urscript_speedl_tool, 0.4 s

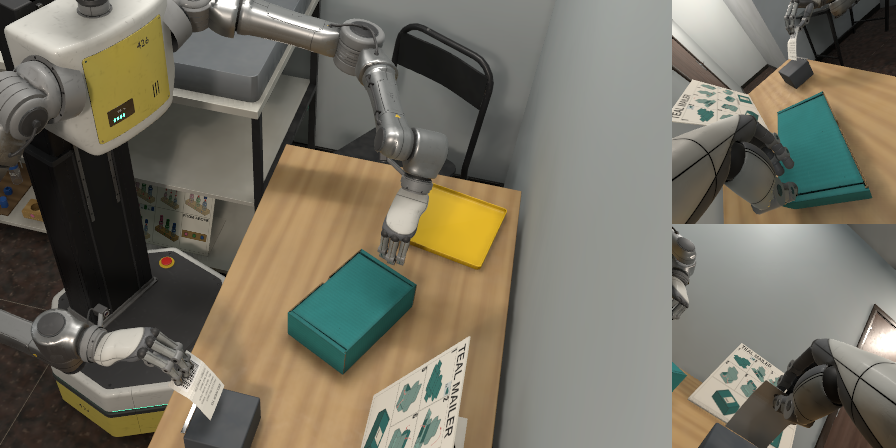R -215 1192 781, 79 58 -21, 56 -81 -15, 0, tips 18 47 132, 24 59 134, 6 60 135, -12 56 130. L 181 1219 1113, 2 100 6, 37 -7 93, 17, tips 16 -34 134, 25 -67 135, 6 -67 135, -11 -67 131. Base. Camera 2137, 4 72 70, 100 -5 0

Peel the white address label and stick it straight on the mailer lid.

speedl(in_tool([0.173, 0.103, 0.090, 0.00, -0.23, 0.17]), a=5) # right
rq_move(255) # right
set_thumb([-0.003, 0.000, 0.000]) # right
set_index([0.000, -0.003, -0.001]) # right
set_middle([0.000, 0.000, 0.000]) # right
set_ring([0.000, 0.000, 0.000]) # right
speedl(in_tool([-0.001, 0.001, 0.000, 0.00, 0.00, 0.00]), a=5) # left
rq_move(212) # left
set_thumb([0.000, 0.000, 0.000]) # left
set_index([0.000, 0.000, 0.000]) # left
set_middle([0.000, 0.000, 0.000]) # left
set_ring([0.000, 0.000, 0.000]) # left
set_base([0.000, 0.000, 0.000])
